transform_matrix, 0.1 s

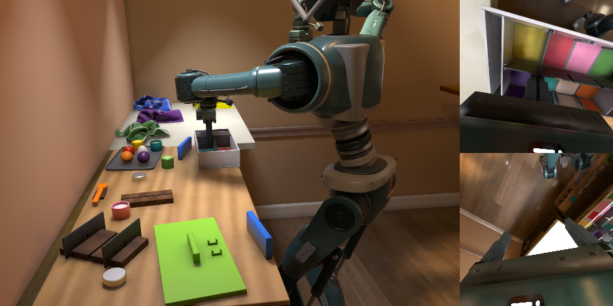R 295 -293 1160, 0 0 -100, 0 100 0, 110. L 504 26 899, 0 0 -100, -69 72 0, 3. Base. Camera -430 1154 1332, 57 -76 -32, -81 -59 -2
right matrix: -1.000 0.000 0.001 0.295 0.000 1.000 0.001 -0.293 -0.001 0.001 -1.000 1.160; gripper: 0.110
left matrix: -0.722 -0.691 -0.001 0.504 -0.691 0.722 0.000 0.026 0.001 0.001 -1.000 0.899; gripper: 0.003
base: 0.000 0.000 0.000

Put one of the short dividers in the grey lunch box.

right matrix: -1.000 0.000 0.000 0.296 0.000 1.000 0.000 -0.293 0.000 0.000 -1.000 1.160
left matrix: -0.721 -0.692 0.001 0.504 -0.692 0.721 -0.001 0.026 0.000 -0.001 -1.000 0.896; gripper: 0.000
